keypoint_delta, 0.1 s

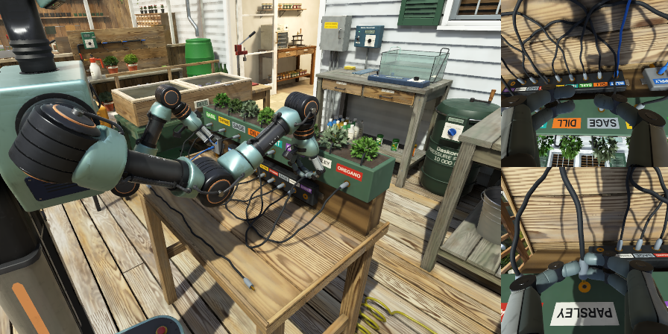R 164 452 788, 14 98 11, -66 1 75, 5, tips 0 -13 130, 12 8 130, -12 10 131. L -163 425 1023, 49 82 28, -48 -1 88, 24, tips 0 21 129, 12 -20 130, -12 -20 130. Base. Camera 629, -1 47 89, 100 3 0

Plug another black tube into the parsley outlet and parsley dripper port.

R507507507496499504502499496t500524481i500481486m500478485 L500500500498500504502500496t500500500i500500500m500500500 B500500500
